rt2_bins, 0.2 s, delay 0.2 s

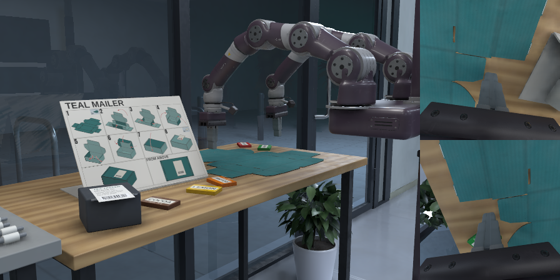R 578 -200 864, -2 -6 -100, -1 100 -6, 0. L 581 203 861, -1 5 -100, 0 100 5, 0. Base. Camera -467 1280 1102, 69 -71 -14, -71 -70 -1

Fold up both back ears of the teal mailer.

0 128 128 118 128 128 128 254 129 128 119 128 128 128 255 128 128 128
